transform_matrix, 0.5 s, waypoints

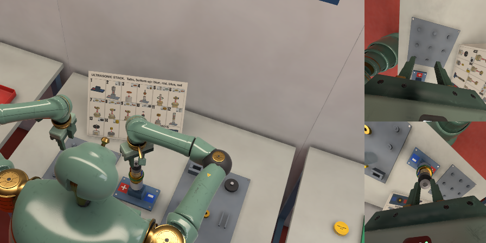R 407 -4 239, -2 3 -100, -73 68 4, 26. L 403 278 224, 0 0 -100, 100 -2 0, 50. Base. Camera -391 -360 1641, 59 15 -79, 33 -94 7
right matrix: -0.682 -0.731 -0.021 0.407 -0.731 0.682 0.032 -0.004 -0.009 0.037 -0.999 0.239; gripper: 0.026
left matrix: 0.021 1.000 -0.002 0.403 1.000 -0.021 0.000 0.278 0.000 -0.002 -1.000 0.224; gripper: 0.050
base: 0.000 0.000 0.000

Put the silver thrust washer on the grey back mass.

right matrix: -0.682 -0.731 -0.020 0.407 -0.731 0.682 0.032 -0.004 -0.010 0.036 -0.999 0.224; gripper: 0.022
left matrix: 0.021 1.000 -0.002 0.403 1.000 -0.021 0.000 0.279 0.000 -0.002 -1.000 0.224
base: 0.000 0.000 -0.001
